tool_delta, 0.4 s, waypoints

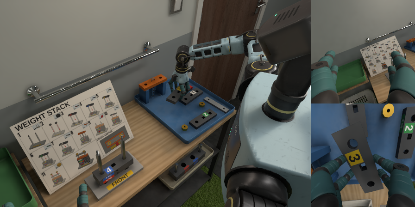R 142 756 954, 0 100 1, 59 1 -81, 49, tips 18 -40 131, 19 26 131, -19 40 131, -19 -26 131. L -194 454 210, -51 7 86, 83 32 47, 112, tips 19 66 131, 19 -66 131, -19 -66 131, -19 66 131. Base. Camera 871, 2 66 75, 100 -3 0

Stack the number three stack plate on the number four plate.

R406553449500500437485t500524496i500461481m500459488r500539480 L500500500 B500500500
